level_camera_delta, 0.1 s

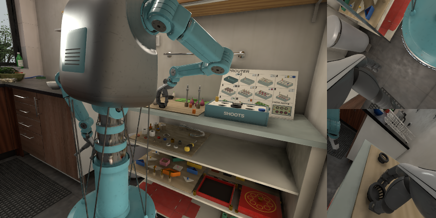R 1 209 1051, -1 100 0, -62 0 79, 49, tips 15 13 125, 24 77 125, 6 78 126. L -483 563 992, -47 83 -31, -52 -54 -66, 96, tips 15 12 123, 21 -106 124, 4 -106 125. Base. Camera 1007, 1 23 97, 100 -4 0

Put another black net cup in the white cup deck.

R500500500500500500484t501510499i499497500m500497499 L500500500 B500500500
